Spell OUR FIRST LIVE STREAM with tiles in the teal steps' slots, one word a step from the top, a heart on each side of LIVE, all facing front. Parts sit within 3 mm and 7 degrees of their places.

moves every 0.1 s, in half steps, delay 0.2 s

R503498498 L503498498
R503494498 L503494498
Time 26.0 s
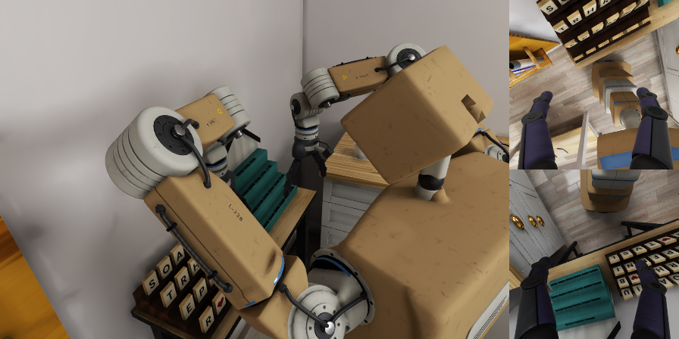C531 R531630456500600500422500438126t500426646i500574647e586551452 L476620399500600500579500562126t500575646i500426647e470542343

R503486498e494500506 L503486498e495496508
R503474501e492492510 L502474499e492488510
R503464501e493482511 L503462501e490476511
R503454498e493474507 L503454498e492468510
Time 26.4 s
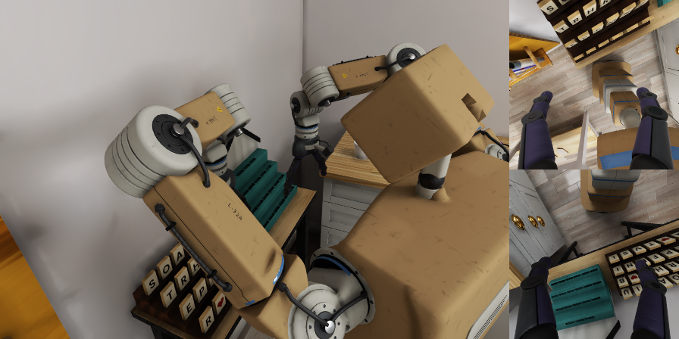C531 R531628456500600500422500438126t500426646i500574647e586551452 L476618399500600500579500562126t500575646i500426647e470542343

R503444498e492466503 L503444498e496462509
R503444498e491464501 L503444498e498462508
R503448498e493464500 L503448498e499462510
R503456498e494466501 L503454501e496464509
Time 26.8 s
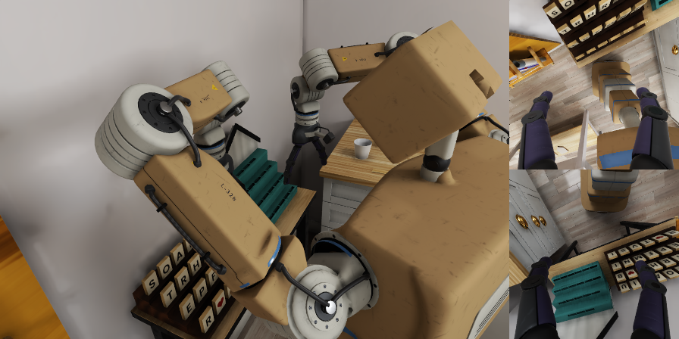C531 R531618456500600500422500438126t500426646i500574647e585545454 L476608399500600500579500562126t500575646i500426647e468536344

R503458498e494464501 L503458501e496464509
R504454500e496460500 L503454498e496462509
R504454500e496458498 L503452498e497462507
R503452498e496456498 L503450498e498462508
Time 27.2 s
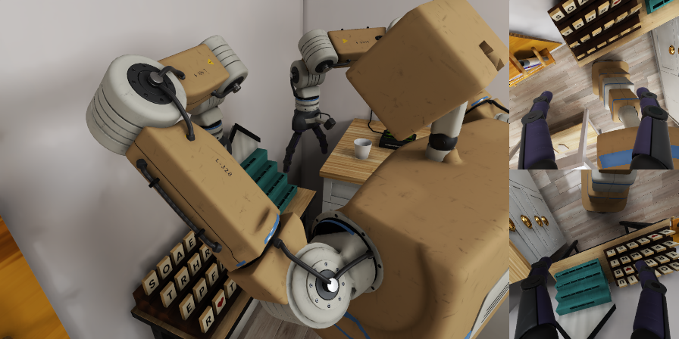C531 R531609456500600500422500438126t500426646i500574647e585537455 L476599399500600500578500562126t500575646i500426647e468528345

R503452498e495456496 L503452498e498462508
R503456498e494460499 L503456498e496464509
R503458498e496462500 L502458499e495464508
R502454499e497458499 L503454501e498460508
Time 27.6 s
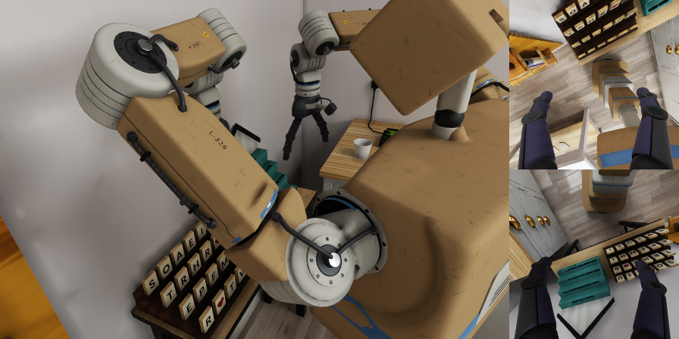C531 R531600456501600500422500438126t500426646i500574647e585528454 L476590399500600500579500562126t500575646i500426647e467519345

R503452498e496456498 L504452500e501458506
R503454498e496458498 L505454497e500458504
R503454498e497458499 L503454498e500458504
R504454500e497458499 L503454498e500456504
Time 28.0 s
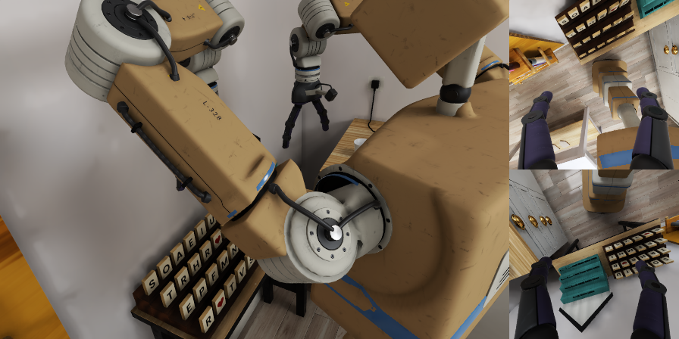C531 R531591456501600500422500438126t500426646i500574647e585519454 L476581399500600500579500562126t500575646i500426647e466511346

R504458500e497460502 L503458498e499458506
R504470500e496468505 L503468498e496466505
R503482498e497480502 L504480500e497480507
hold
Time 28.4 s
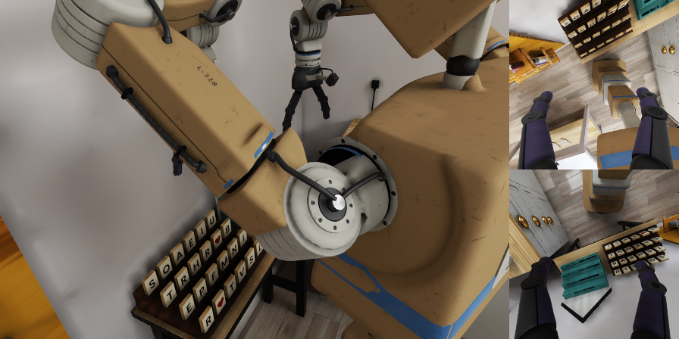C531 R531582456500600500422500438126t500426646i500574647e585510455 L476573399500600500579500562126t500575646i500426647e466502345

hold
hold
hold
hold
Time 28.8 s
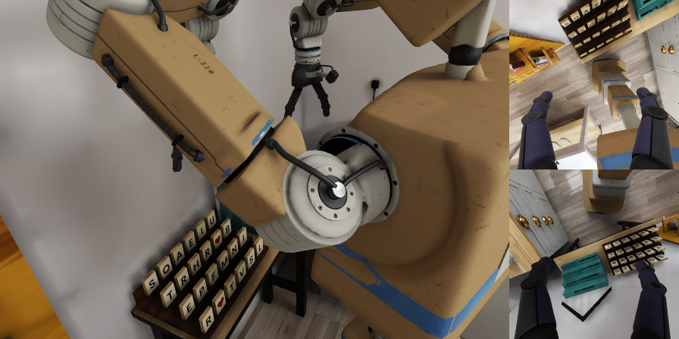C531 R531581456501600500422500438126t500426646i500574647e585508455 L476571399500600500579500562126t500575646i500426647e465500346

B501499499
B504497496
B509492491
R504498502 B514487485
B520482480
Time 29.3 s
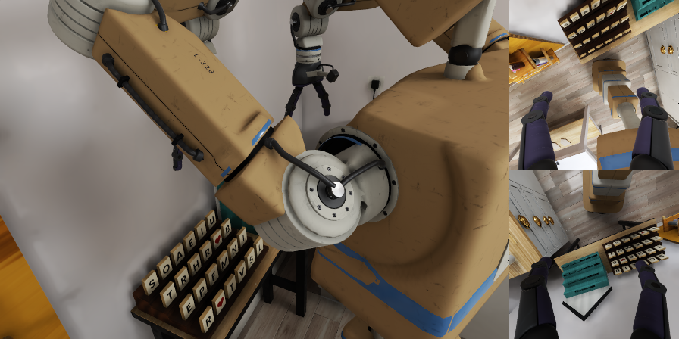C531 R531581457501600500421500439126t500426646i500574647e585508456 L477571400500600500579500561126t500575646i500426647e465500347

B525478475
B530473470
B533469465
B536466462
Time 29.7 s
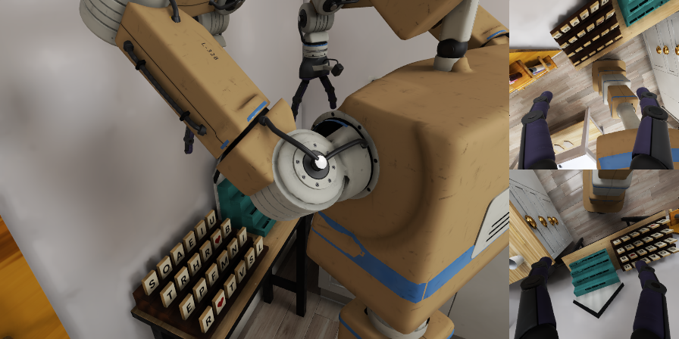C531 R538581472501600500417500444126t500426646i500574647e591508465 L480571418500600500583500556126t500575646i500426647e466500364

B540463459
B542461456
L504498502 B542460456
B544459455
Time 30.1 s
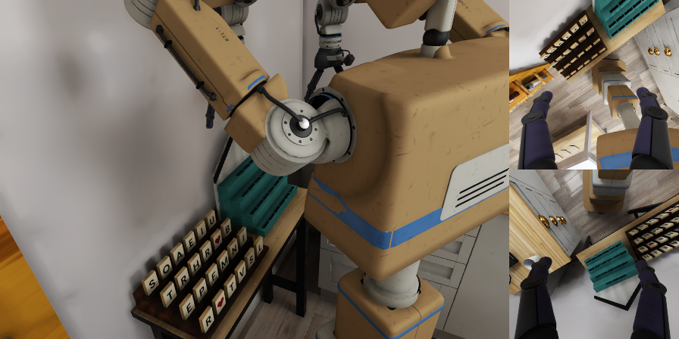C531 R552581495500600500412500453126t500426646i500574647e604508482 L489571448500600500588500547126t500575646i500426647e468500394

B543460456
B542461456
B540463458
B537465461
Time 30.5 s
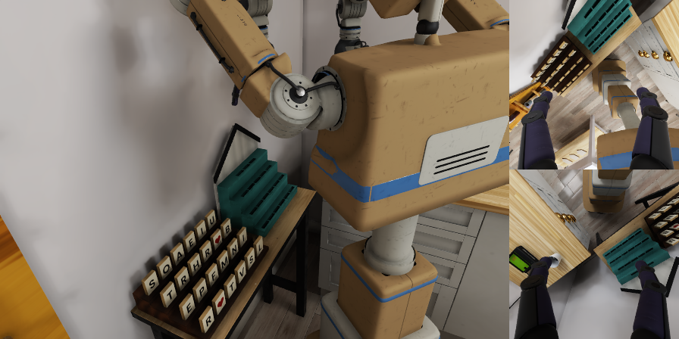C531 R572581521500600500407500465126t500426646i500574647e621508501 L503571483500600500594500535126t500575646i500426647e476500431

B535467464
B531471468
B527476472
B522480478
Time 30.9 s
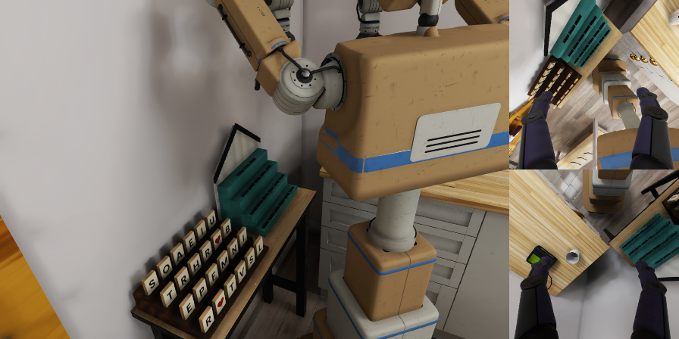C531 R592581540500600500403500475126t500426646i500574647e639507516 L519571510500600500597500525126t500575646i500426647e486500462

B517484483
B511490488
B506495494
hold
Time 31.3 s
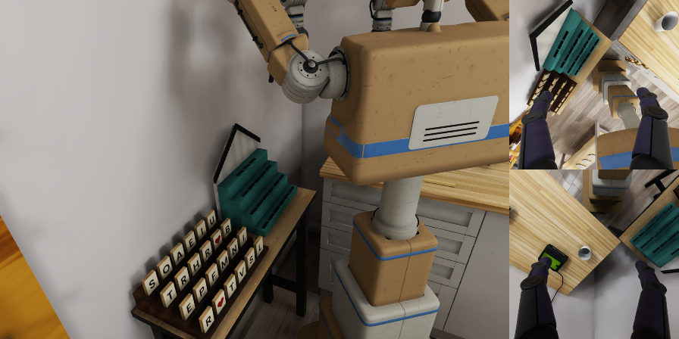C531 R604581550500600499402500481126t500426646i500574647e650507524 L529571524500600500598500519126t500575646i500426647e494500480

hold
hold
hold
hold
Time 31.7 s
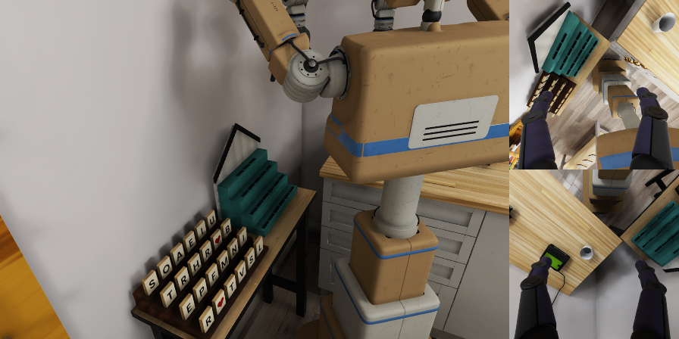C531 R604581551500600500402500481126t500426646i500574647e652507525 L530571525500600500598500518126t500575646i500426647e495500483

hold
hold
hold
L497506495500498500500t500492500i500508500
